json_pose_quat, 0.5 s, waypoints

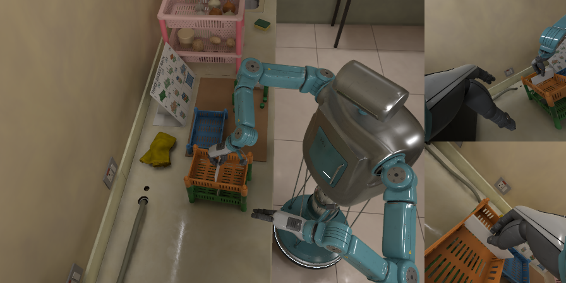R 539 -148 244, 0 -4 -100, 88 -48 2, 0, tips 16 40 124, 21 53 125, 4 53 125. L 483 201 395, 18 -51 -84, -79 44 -43, 96, tips 16 13 123, 21 -104 125, 4 -107 125. Base. Camera 748 546 1418, -16 -56 -81, -93 35 -6
{"right": {"position": [0.539, -0.148, 0.244], "rotation": [0.018, 0.859, 0.511, -0.008], "gripper": 0.000, "thumb": [0.016, 0.040, 0.124], "index": [0.021, 0.053, 0.125], "middle": [0.004, 0.053, 0.125]}, "left": {"position": [0.483, 0.201, 0.395], "rotation": [0.041, 0.450, -0.848, 0.276], "gripper": 0.096, "thumb": [0.016, 0.013, 0.123], "index": [0.021, -0.104, 0.125], "middle": [0.004, -0.107, 0.125]}, "base": [0.000, 0.000, 0.000]}

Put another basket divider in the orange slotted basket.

{"right": {"position": [0.540, -0.147, 0.207], "rotation": [0.020, 0.861, 0.507, -0.019], "thumb": [0.021, 0.078, 0.102], "index": [0.019, 0.029, 0.111], "middle": [0.005, 0.040, 0.117]}, "left": {"thumb": [0.016, 0.012, 0.122], "index": [0.021, -0.105, 0.124]}}
